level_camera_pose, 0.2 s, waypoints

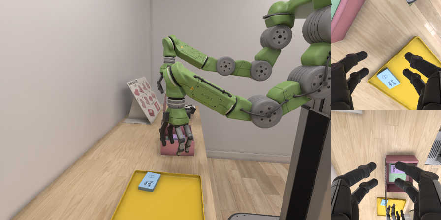R 11 181 1051, -7 99 -14, 100 6 -5, 33, tips 18 -25 147, 18 24 146, -18 25 147, -18 -25 147. L 39 312 649, 1 100 0, 57 0 -82, 68, tips 18 42 147, 18 -42 147, -18 -42 147, -18 43 147. Base. Camera 418, 0 26 96, 100 -1 0
R503545513493599486600506495033t500500500i500500500m500500500r500500500 L510578412501600500557500418068t500500500i500500500m500500500r500500500 B500500500

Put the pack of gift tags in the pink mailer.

R503545513494599486600506496033 L504578408500600500570500429068
